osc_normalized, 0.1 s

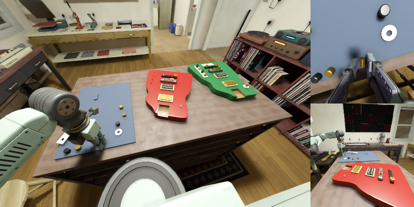R 453 172 34, 0 0 -100, -37 -93 0, 19. Base. Head -14 48. Camera 232 -19 465, 65 -16 -74, -24 -97 0

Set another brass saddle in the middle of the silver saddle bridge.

[0.000, 0.000, -0.003, 0.000, 0.000, 0.000, 1.00, 0.000, 0.000, 0.000, 0.000, 0.000]
